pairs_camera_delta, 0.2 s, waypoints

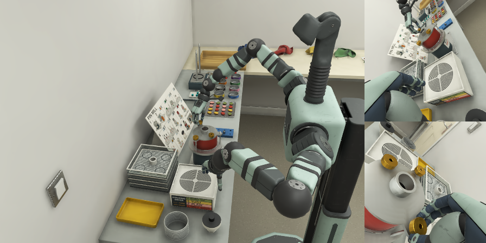R 91 2 1633, 5 83 55, -67 44 -60, 19, tips 12 22 104, 19 54 105, 5 52 105, -9 35 48. L 121 216 1160, 5 84 55, 31 51 -80, 81, tips 13 11 103, 18 -89 104, 3 -90 105, -11 -90 102. Base. Camera 1118, -5 -83 -55

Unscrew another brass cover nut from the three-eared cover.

R: position x=-1 y=+1 z=-2 rotation rx=-1.6 ry=-24.6 rz=-16.3 grip=-15 thumb thumb_x=+2 thumb_y=+19 thumb_z=-6 index index_x=-1 index_y=-9 index_z=-3 middle middle_x=+0 middle_y=-7 middle_z=-3 ring ring_x=+0 ring_y=+0 ring_z=-1 | L: position x=-1 y=+0 z=+0 rotation rx=+0.1 ry=+0.0 rz=+0.0 thumb thumb_x=+0 thumb_y=-1 thumb_z=+0 index index_x=+0 index_y=+0 index_z=+0 middle middle_x=+0 middle_y=+0 middle_z=+0 ring ring_x=+0 ring_y=+0 ring_z=+0 | base forward=+0 left=+0 turn_left=+0.0
